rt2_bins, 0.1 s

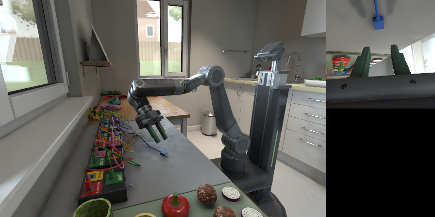R 553 127 820, -34 62 -71, -88 -47 0, 33. Base. Camera 712 714 1103, -27 -93 -25, -96 28 -2

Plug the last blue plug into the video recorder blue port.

0 127 129 118 128 128 128 179 128 128 128
